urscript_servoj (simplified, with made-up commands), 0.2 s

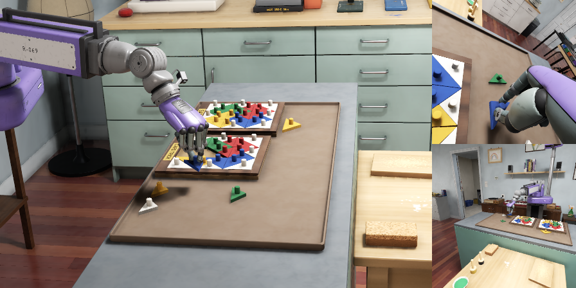R joints 28 85 12 -13 -50 20, 572 -298 79, -1 0 -100, 72 -69 0, 0, tips 15 40 122, 16 62 122, 7 33 76, -8 28 67, -16 31 59. Torso joints 701. Base. Camera 631 -1771 688, -1 93 -37, 100 -2 -6
servoj([0.4902, 1.4881, 0.012, -0.2203, -0.8784, 0.3578])
rq_move(255)
set_thumb([0.015, 0.040, 0.122])
set_index([0.016, 0.062, 0.122])
set_middle([0.007, 0.033, 0.076])
set_ring([-0.008, 0.028, 0.067])
set_little([-0.016, 0.031, 0.059])
set_torso([0.701])
set_base([0.000, 0.000, 0.0000])

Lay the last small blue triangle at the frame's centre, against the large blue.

servoj([0.4535, 1.4882, 0.012, 0.0566, -0.8454, -0.0884])
rq_move(254)
set_thumb([0.016, 0.047, 0.119])
set_index([0.017, 0.056, 0.121])
set_middle([0.007, 0.033, 0.072])
set_ring([-0.009, 0.029, 0.065])
set_little([-0.016, 0.031, 0.060])
set_base([0.000, 0.000, 0.0001])
